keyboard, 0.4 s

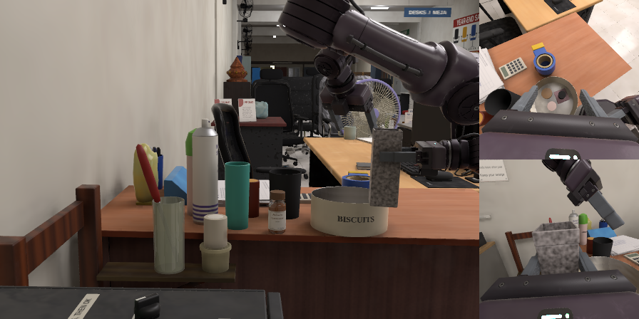R 324 164 1121, -98 3 19, 19 0 98, 60. L 291 114 1259, 40 77 50, 77 2 -64, 84. Camera 376, 0 16 99, 100 -1 0

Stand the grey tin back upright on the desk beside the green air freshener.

R> a72 r6 w44 x10 L> a35 r55 s47 i1 q16 l1
